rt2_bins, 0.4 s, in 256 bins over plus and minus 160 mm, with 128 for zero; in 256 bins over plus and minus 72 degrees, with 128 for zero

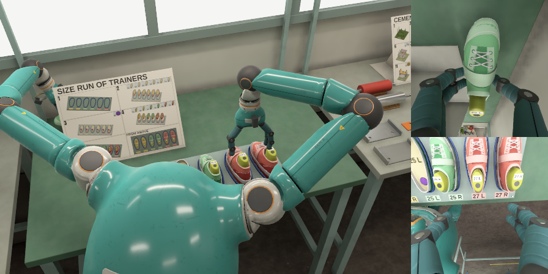R 340 -158 197, -11 -8 -99, 51 -86 1, 100, tips 0 -59 146, 12 58 147, -12 58 147. L 491 566 78, 18 -34 -92, 89 45 1, 40, tips 0 28 145, 12 -30 146, -12 -28 146. Base. Camera -509 -262 1015, 71 21 -67, 26 -97 -2

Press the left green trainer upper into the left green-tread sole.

0 121 83 129 134 119 128 52 128 128 128 128 128 128 128 128 128 127 128 186 128 128 128 205 128 128 128 128 128 128 128 128 128 128 128 128
